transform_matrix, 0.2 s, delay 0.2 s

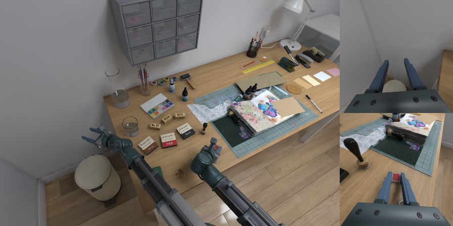R 530 246 19, 76 -28 -59, -34 -94 0, 23. L 352 873 92, 13 95 -28, 99 -14 -1, 44. Camera 38 325 845, 59 21 -78, 33 -94 -1
right matrix: 0.554 -0.339 0.760 0.530 -0.197 -0.941 -0.276 0.246 0.809 0.003 -0.588 0.019; gripper: 0.023
left matrix: 0.045 0.991 0.128 0.352 0.272 -0.136 0.953 0.873 0.961 -0.008 -0.276 0.092; gripper: 0.044

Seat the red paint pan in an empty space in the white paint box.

right matrix: 0.370 -0.335 0.867 0.536 -0.141 -0.942 -0.303 0.250 0.918 -0.010 -0.396 0.064; gripper: 0.017
left matrix: 0.044 0.991 0.128 0.352 0.272 -0.136 0.953 0.873 0.961 -0.007 -0.275 0.092
